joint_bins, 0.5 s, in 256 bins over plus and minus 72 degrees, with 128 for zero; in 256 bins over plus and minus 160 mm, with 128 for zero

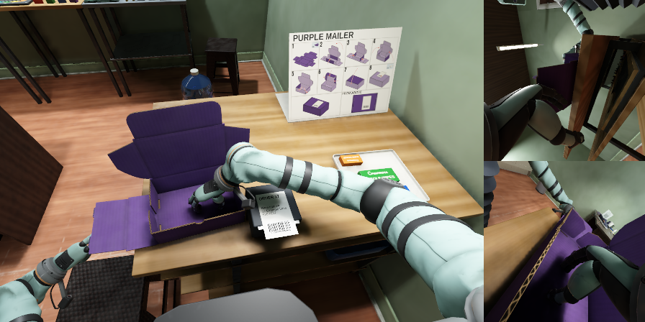R joints 49 30 -56 99 85 -71 -2, 403 19 835, 0 0 -100, 7 100 0, 45, tips 13 10 105, 17 67 105, 4 67 105. L joints 2 13 28 73 145 -105 -93, 390 303 784, 68 -57 -47, -6 59 -81, 56, tips 13 -5 104, 18 -73 105, 4 -73 105. Torso joints 266. Base. Head -10 46. Camera 120 -13 1387, 61 -12 -78, -17 -99 2

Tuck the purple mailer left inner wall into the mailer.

128 128 128 128 128 128 128 131 128 128 128 128 128 129 128 129 128 119 128 124 174 106 149 150 178 128 128 128 128 128 128 127 128 129 128 128 128 128 128 128
